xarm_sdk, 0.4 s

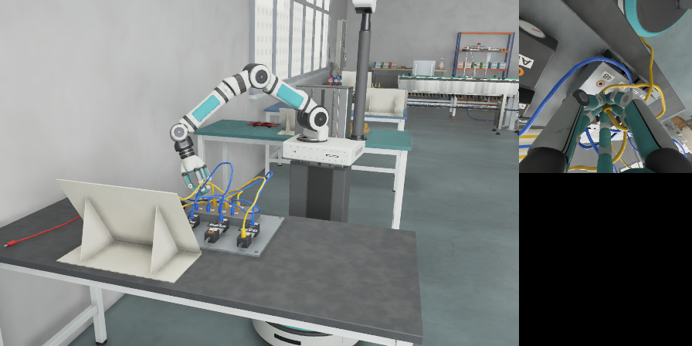R 581 -281 921, 3 42 -91, 8 90 42, 10, tips 0 -11 145, 11 -4 147, 10 11 146, -9 11 146, -10 -4 146. Base. Camera 1980 644 1499, -86 -41 -29, -43 90 1
arm.set_servo_cartesian([580.8, -281.1, 921.1, 154.9, -0.3, 175.2])
arm.set_gripper_position(54)
arm.move_thumb(0.0, -10.6, 145.0)
arm.move_index(11.4, -3.7, 146.8)
arm.move_middle(9.5, 11.1, 145.8)
arm.move_ring(-9.0, 10.6, 146.0)
arm.move_little(-10.3, -3.7, 146.3)
base.move(0.0, 0.0, 0.0)

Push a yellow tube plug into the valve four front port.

arm.set_servo_cartesian([580.6, -281.0, 921.3, 154.9, -0.3, 175.1])
arm.set_gripper_position(96)
arm.move_thumb(0.0, 10.8, 129.6)
arm.move_index(-21.9, 7.4, 117.7)
arm.move_middle(-11.0, -15.6, 119.9)
arm.move_ring(12.3, -16.8, 119.1)
arm.move_little(21.3, 6.7, 118.6)
base.move(0.1, 0.0, 0.0)
